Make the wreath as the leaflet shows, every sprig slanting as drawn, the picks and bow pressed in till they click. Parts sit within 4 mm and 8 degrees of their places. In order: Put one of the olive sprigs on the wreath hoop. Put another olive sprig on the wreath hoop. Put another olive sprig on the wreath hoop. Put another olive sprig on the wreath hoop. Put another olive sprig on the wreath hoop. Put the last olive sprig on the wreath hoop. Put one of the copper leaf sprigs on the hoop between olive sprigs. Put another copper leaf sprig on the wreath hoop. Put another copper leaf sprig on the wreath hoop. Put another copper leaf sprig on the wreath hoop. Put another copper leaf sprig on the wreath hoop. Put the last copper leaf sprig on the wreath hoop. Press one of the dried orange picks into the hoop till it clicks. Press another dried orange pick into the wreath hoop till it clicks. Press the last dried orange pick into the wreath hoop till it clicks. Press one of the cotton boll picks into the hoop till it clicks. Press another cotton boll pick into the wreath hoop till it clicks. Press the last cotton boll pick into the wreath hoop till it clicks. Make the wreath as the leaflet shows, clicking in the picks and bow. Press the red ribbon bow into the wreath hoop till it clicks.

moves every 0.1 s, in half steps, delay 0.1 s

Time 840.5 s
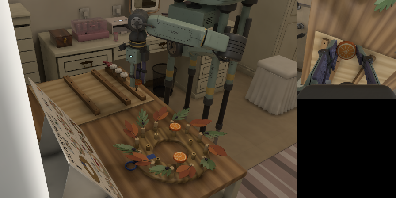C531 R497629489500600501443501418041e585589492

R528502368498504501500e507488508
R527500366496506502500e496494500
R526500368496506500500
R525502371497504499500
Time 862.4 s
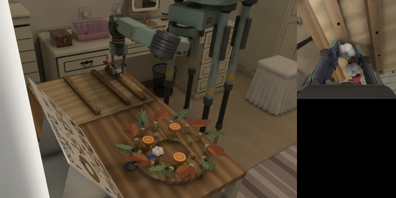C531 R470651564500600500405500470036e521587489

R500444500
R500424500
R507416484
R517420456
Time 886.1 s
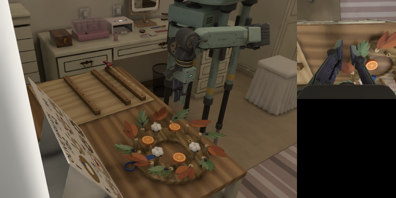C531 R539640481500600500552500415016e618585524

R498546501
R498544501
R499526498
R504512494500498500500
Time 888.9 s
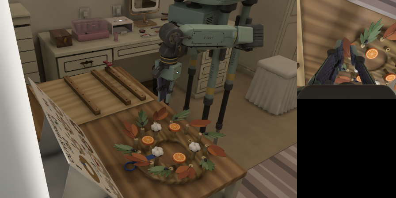C531 R518635473500600501585500447016e601583506

R389512467498430501500e405504431
R388510468498430501500e403508438
R409512472498442501500e419516451
R434516482498456501500e441514468
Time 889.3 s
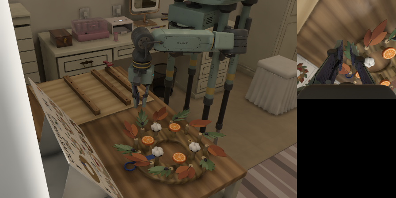C531 R496638466501600501600499492016e581585492

R466510490498474501500e470508484
R488504496e492502497
hold
hold
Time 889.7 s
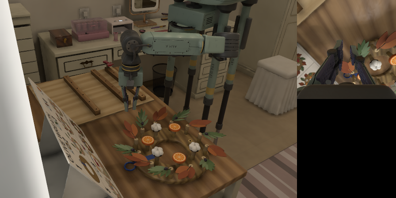C531 R491639465500600500600500503016e577585490

R502526499
R504548498
R502546499
R503528501
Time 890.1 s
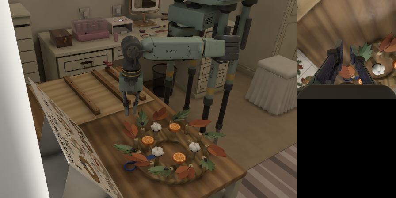C531 R491647465500600500600500503016e578589490

R504512500
R511502500
R511500500
R511500500
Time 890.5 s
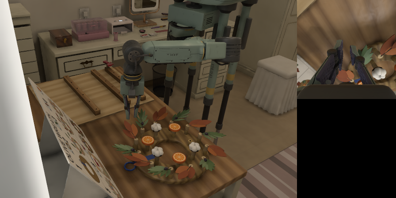C531 R493648465500600500600500503016e580589490

R509500501
hold
hold
hold
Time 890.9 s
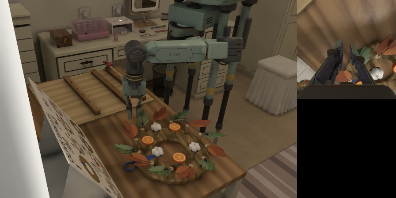C531 R494648465500600500600500503016e581589491

R496500500
R491498499
R493486499
R496468500
R500440500
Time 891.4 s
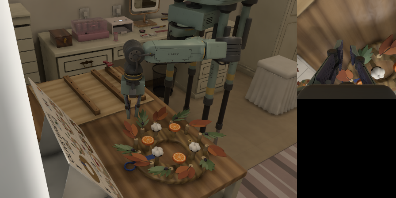C531 R493646465500600500600500503016e579588490

R500424500
R500444500
hold
R500500500
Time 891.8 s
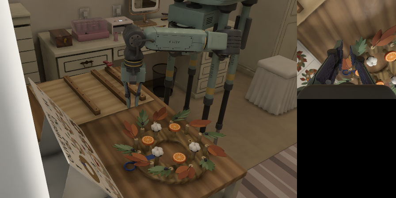C531 R493634465500600500600500503016e578583492

hold
R500500496500498500500
R496500474499486503500
R491500447499468507500
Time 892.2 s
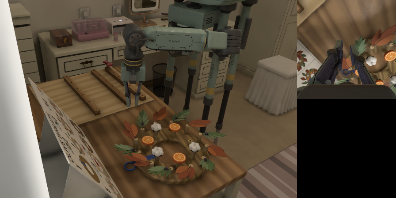C531 R493634464500600500600500505016e578583492

R486500419500448511500
R483502399501430513500
R481504389500422515500
R483504388500420515500
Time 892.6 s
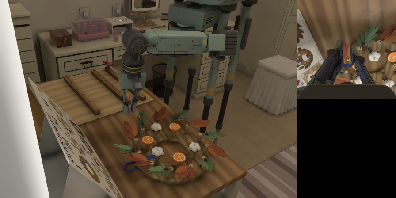C531 R489634446493600499589507545016e572584489

R483504388502422516500
R481506385505420517500
R482506386507422517500
R482506393509424516500
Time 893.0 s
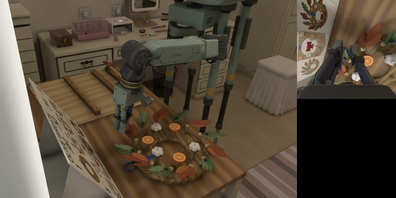C531 R486636422483598496549512586016e560588485

R485510411508436514500
R489518435505452511500
R494512464501472508500
hold
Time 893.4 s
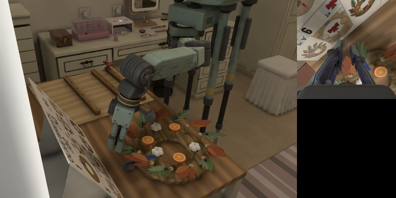C531 R483638405476597494508508599016e548593483

hold
hold
R498526501
R498550501
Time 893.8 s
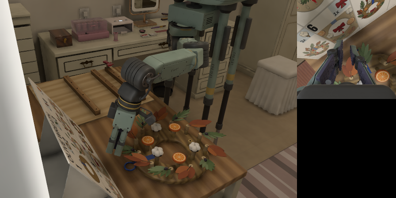C531 R483638405475597493506509599016e549594482

R498550501
R501530502
R500510506500502500500
R498502512501506497500
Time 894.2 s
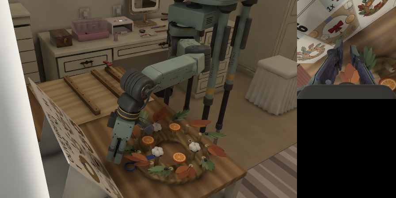C531 R483647405475597493506509599016e552597482

R494500517501514493500
R491500521503524490500
R490500523501532487500
R491502525502536484500
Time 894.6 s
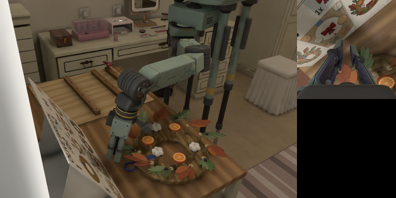C531 R481647409479598497520507598016e549596482

R492502527502536484500
R494502526500536485500
R495500526498534486500
R496500523499530487500
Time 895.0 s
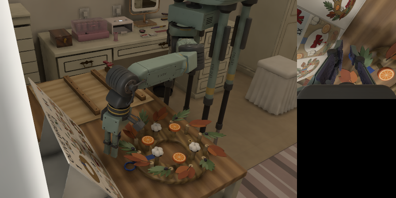C531 R480647415490600501545503589016e544595482

R498500520498528490500
R500500517498524490500
R502500514497518493500
R499500509498512494500
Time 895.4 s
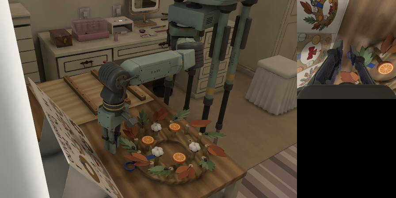C531 R480647419498600500561501579016e544593483

R500502504
hold
R497500497
R494496491
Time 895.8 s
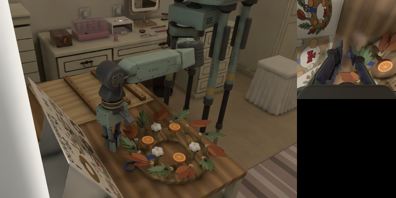C531 R480648420500600500564500576016e544593483

R495486493
R497470499
R500440500
R500422500
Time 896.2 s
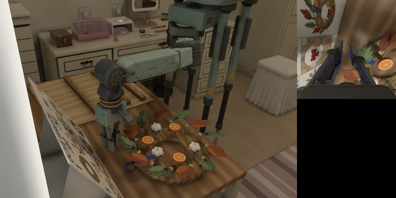C531 R479643419500600500564500577016e541591484

R500444500
hold
hold
hold
